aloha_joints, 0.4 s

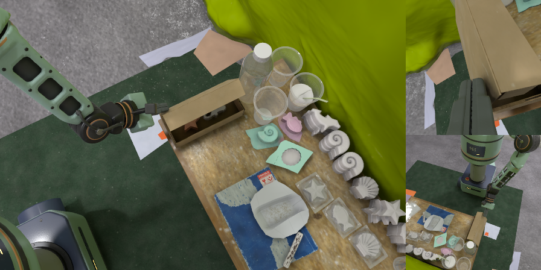R joints -54 98 -20 94 34 -47 -136, 538 216 117, 80 2 -60, -14 -97 -21, 0. Torso joints 28. Camera 463 -105 903, 14 25 -96, 88 -48 0
[-0.941, 1.705, -0.344, 1.636, 0.601, -0.822, -2.367, 0.00, 0.028]

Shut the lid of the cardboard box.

[-0.845, 1.783, -0.386, 1.547, 0.502, -0.811, -2.319, 0.01, 0.028]
